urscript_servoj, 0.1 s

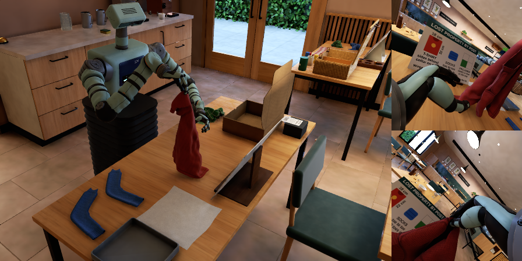R joints 67 44 -27 120 62 -117 91, 564 -146 435, 53 0 -85, 85 1 53, 0, tips 11 35 105, 18 43 106, 2 44 105. L joints 30 38 -42 99 38 -12 92, 518 34 158, 11 -97 -24, -99 -11 -2, 46, tips 11 -10 103, 19 -69 106, 3 -68 105. Torso joints 253. Base. Camera 1300 -1157 968, -48 72 -50, 82 57 2
servoj([1.1656, 0.7699, -0.4682, 2.0903, 1.0787, -2.0349, 1.5938]) # right
rq_move(255) # right
set_thumb([0.011, 0.035, 0.105]) # right
set_index([0.018, 0.043, 0.106]) # right
set_middle([0.002, 0.044, 0.105]) # right
servoj([0.5195, 0.6564, -0.7407, 1.7343, 0.6552, -0.2058, 1.6073]) # left
rq_move(110) # left
set_thumb([0.011, -0.010, 0.103]) # left
set_index([0.019, -0.069, 0.106]) # left
set_middle([0.003, -0.068, 0.105]) # left
set_torso([0.253])
set_base([0.000, 0.000, 0.0000])

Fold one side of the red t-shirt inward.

servoj([1.1488, 0.7747, -0.4626, 2.1380, 1.1048, -2.0826, 1.6338]) # right
rq_move(254) # right
set_thumb([0.018, 0.073, 0.083]) # right
set_index([0.015, 0.019, 0.092]) # right
set_middle([0.004, 0.032, 0.099]) # right
servoj([0.4985, 0.5983, -0.7297, 1.7223, 0.6243, -0.2263, 1.5924]) # left
rq_move(111) # left
set_index([0.019, -0.069, 0.107]) # left
set_middle([0.003, -0.067, 0.105]) # left
set_base([0.000, 0.000, 0.0001])
